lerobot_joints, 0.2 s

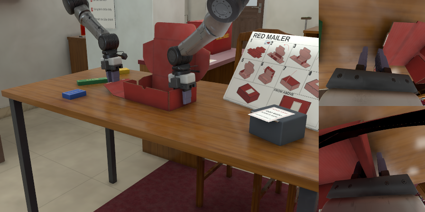R joints 44 36 -112 101 33 -63 77, 277 -189 826, 3 -10 -99, 25 -96 10, 26. L joints 18 51 -92 114 18 -58 98, 172 216 842, 3 -10 -99, 25 -96 10, 22. Torso joints 573. Base. Camera -450 -1162 1208, 51 80 -32, 84 -54 -1
{"right_j1.pos": 44.2, "right_j2.pos": 36.4, "right_j3.pos": -112.5, "right_j4.pos": 101.0, "right_j5.pos": 32.9, "right_j6.pos": -63.0, "right_j7.pos": 76.7, "right_grip.pos": 28, "left_j1.pos": 18.1, "left_j2.pos": 51.4, "left_j3.pos": -91.7, "left_j4.pos": 113.9, "left_j5.pos": 17.5, "left_j6.pos": -57.7, "left_j7.pos": 97.6, "left_grip.pos": 24, "t1.pos": 573.3, "forward.pos": 0.0, "left.pos": 0.0, "turn_left.pos": 0.0}

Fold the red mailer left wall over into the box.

{"right_j1.pos": 43.4, "right_j2.pos": 35.5, "right_j3.pos": -112.7, "right_j4.pos": 99.3, "right_j5.pos": 32.6, "right_j6.pos": -62.5, "right_j7.pos": 76.7, "right_grip.pos": 28, "left_j1.pos": 19.1, "left_j2.pos": 53.4, "left_j3.pos": -92.3, "left_j4.pos": 117.0, "left_j5.pos": 17.3, "left_j6.pos": -50.9, "left_j7.pos": 98.5, "left_grip.pos": 66, "t1.pos": 571.5, "forward.pos": 0.0, "left.pos": 0.0, "turn_left.pos": 0.0}
